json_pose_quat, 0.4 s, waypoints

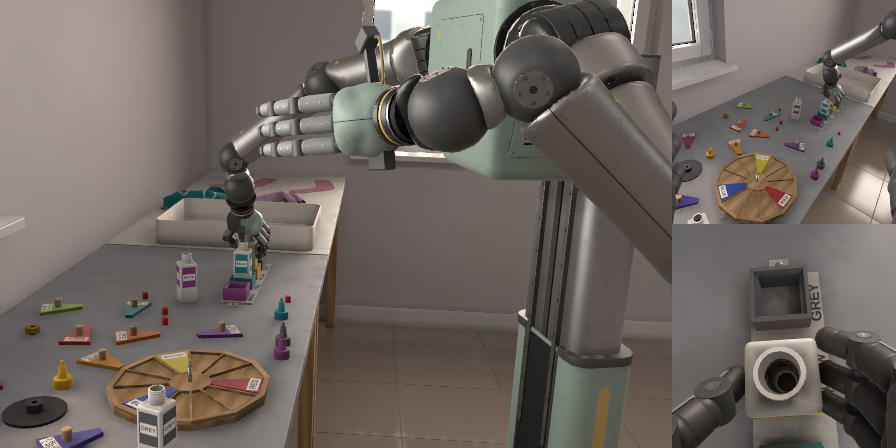R 399 -761 90, -15 -58 -80, -97 24 1, 41, tips 0 -31 145, 23 28 147, 0 28 147, -23 28 147. L 379 224 507, 33 -93 -16, -94 -34 4, 126, tips 0 76 145, 23 -74 147, 0 -74 147, -23 -74 147. Base. Camera 526 1053 585, -19 -95 -23, -98 19 4
{"right": {"position": [0.399, -0.761, 0.090], "rotation": [0.250, 0.587, -0.746, 0.193], "gripper": 0.041, "thumb": [0.000, -0.031, 0.145], "index": [0.023, 0.028, 0.147], "middle": [0.000, 0.028, 0.147], "ring": [-0.023, 0.028, 0.147]}, "left": {"position": [0.379, 0.224, 0.507], "rotation": [0.384, 0.631, -0.428, 0.521], "gripper": 0.126, "thumb": [0.000, 0.076, 0.145], "index": [0.023, -0.074, 0.147], "middle": [0.000, -0.074, 0.147], "ring": [-0.023, -0.074, 0.147]}, "base": [0.000, 0.000, 0.000]}

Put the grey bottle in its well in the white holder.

{"right": {"position": [0.399, -0.761, 0.089], "gripper": 0.057, "thumb": [0.000, -0.038, 0.145], "index": [0.023, 0.036, 0.147], "middle": [0.000, 0.036, 0.147], "ring": [-0.023, 0.035, 0.147]}, "left": {"rotation": [0.384, 0.630, -0.428, 0.521]}}
